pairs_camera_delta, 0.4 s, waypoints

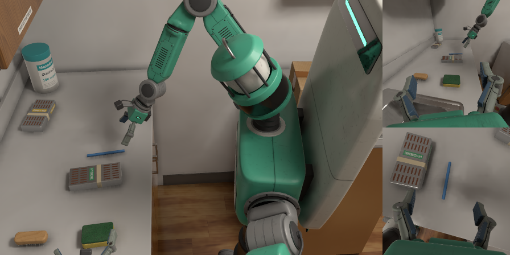R -249 18 1445, -55 69 47, -19 -65 74, 109. L -257 278 962, -29 -50 82, 94 -31 14, 116. Base. Camera 1061, 0 -75 -66

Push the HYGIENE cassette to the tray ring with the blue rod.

R: position x=+9 y=-18 z=-13 rotation rx=+0.0 ry=+0.1 rz=-0.2 grip=+7 | L: position x=+0 y=+0 z=+0 rotation rx=-0.1 ry=-0.1 rz=+0.0 | base forward=+0 left=+0 turn_left=+0.0
